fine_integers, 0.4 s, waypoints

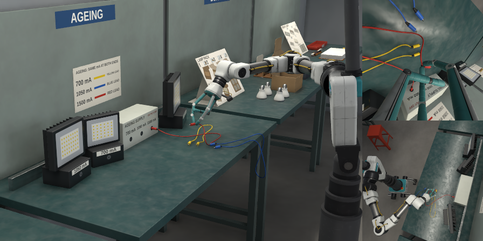R 650 -182 96, 38 50 -77, 47 61 63, 34, tips 0 53 154, 8 2 199, -8 3 199. Base. Camera 248 2017 811, 20 -93 -30, -98 -21 1
65012,-18229,9631,8949,26260,9395,3372,0,5311,15408,780,236,19886,-808,273,19894,0,0,0

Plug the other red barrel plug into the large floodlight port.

65343,-34023,7413,15007,21760,7811,4537,0,5302,15473,-1718,-199,18876,1683,-90,18888,-7,12,0
